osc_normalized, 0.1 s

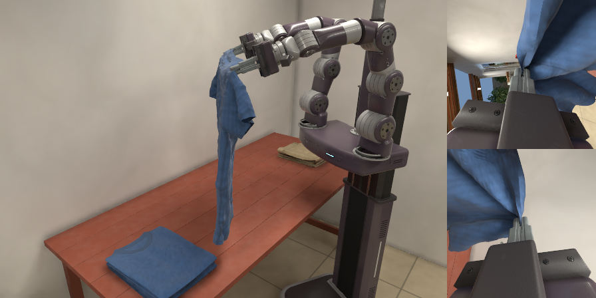R 460 -246 1521, 93 -18 -31, 28 -18 94, 3. L 589 140 1522, 93 -20 -31, -28 17 -95, 3. Base. Camera 990 1091 1690, -33 -87 -38, -93 36 -2

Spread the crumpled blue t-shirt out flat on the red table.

[0.000, 0.000, 0.000, 0.000, 0.000, 0.000, 1.00, 0.000, 0.000, 0.000, 0.000, 0.000, 0.000, 0.87, -0.007, -0.049, 0.029]
